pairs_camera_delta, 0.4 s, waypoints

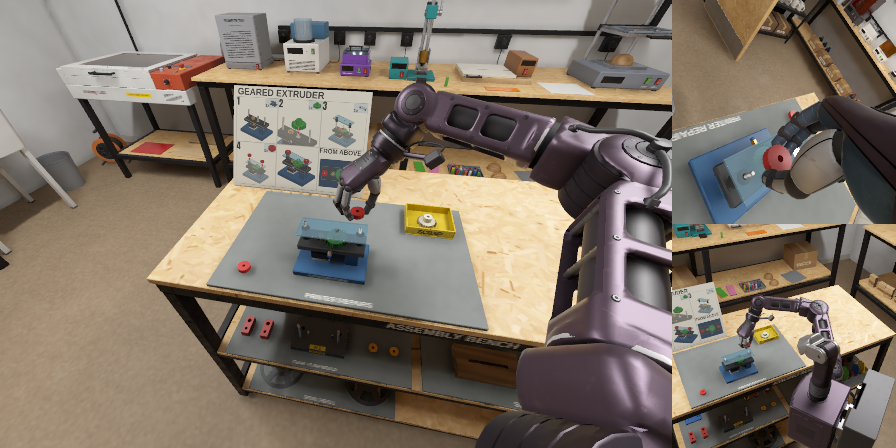R 41 -24 511, -1 74 68, -95 20 -23, 21, tips 13 22 104, 20 56 105, 5 56 105, -8 36 47, -18 35 43. Base. Head -24 42. Camera 492, 0 -75 -67

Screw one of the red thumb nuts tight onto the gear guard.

position x=+8 y=+15 z=+14 rotation rx=-0.9 ry=-8.1 rz=-8.0 grip=-15 thumb thumb_x=+1 thumb_y=+17 thumb_z=-5 index index_x=-1 index_y=-10 index_z=-3 middle middle_x=+0 middle_y=-8 middle_z=-3 ring ring_x=+0 ring_y=+0 ring_z=+0 little little_x=+0 little_y=+0 little_z=+0 | base forward=+0 left=+0 turn_left=+0.0 | head pan=+0.2 tilt=+0.1
